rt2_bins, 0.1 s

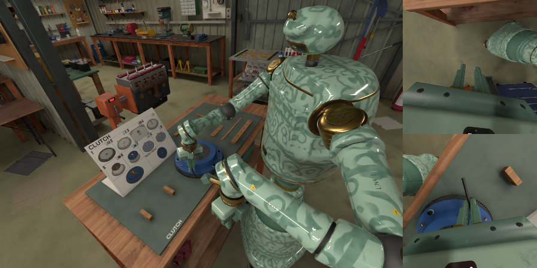R 490 21 93, 2 11 -99, 94 34 6, 5. L 347 350 208, 0 0 -100, -79 -62 0, 21. Base. Camera 399 642 750, 4 -80 -59, -100 0 -7

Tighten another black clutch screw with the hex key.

0 128 126 134 127 129 131 255 128 128 128 128 128 128 206 128 128 128
